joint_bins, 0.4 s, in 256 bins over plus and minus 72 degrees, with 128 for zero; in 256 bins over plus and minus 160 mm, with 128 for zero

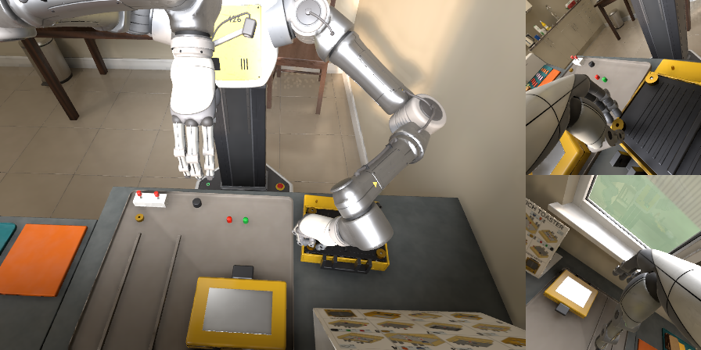R joints 107 40 -66 98 -104 94 -100, 561 39 443, 0 0 -100, 100 0 0, 104, tips 9 -10 133, 25 112 135, 7 113 135, -11 113 131. L joints 42 55 -43 99 104 -86 -78, 550 263 78, 0 1 -100, 51 86 1, 20, tips 15 -32 134, 26 -69 135, 7 -67 135, -11 -45 62. Torso joints 722. Base. Camera 949 150 836, -64 -3 -77, -4 100 0

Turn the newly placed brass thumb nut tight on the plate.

128 128 128 128 128 128 128 255 128 128 128 128 128 128 128 128 128 128 128 128 105 141 134 159 83 175 222 66 127 129 127 128 126 128 128 124 128 128 129 134 128 128 128 128
